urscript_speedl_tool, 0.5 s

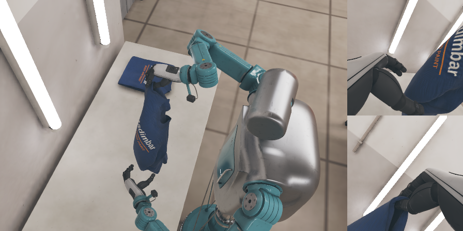R -50 900 747, -56 82 9, -77 -56 30, 0, tips 15 38 125, 21 50 126, 4 47 125. L -82 1257 568, 34 38 86, 93 -1 -37, 83, tips 15 2 124, 21 -96 125, 4 -96 125. Base. Camera 1726, 3 83 56, 100 -4 0

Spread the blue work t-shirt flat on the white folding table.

speedl(in_tool([-0.005, 0.023, 0.014, 0.00, -0.23, 0.35]), a=5) # right
rq_move(255) # right
set_thumb([0.000, 0.000, 0.000]) # right
set_index([0.000, 0.000, 0.000]) # right
set_middle([0.000, 0.000, 0.000]) # right
speedl(in_tool([0.002, 0.010, 0.016, 0.29, -0.01, -0.11]), a=5) # left
rq_move(34) # left
set_thumb([0.000, 0.000, 0.000]) # left
set_index([0.000, 0.000, 0.000]) # left
set_middle([0.000, 0.000, 0.000]) # left
set_base([0.000, 0.000, 0.000])
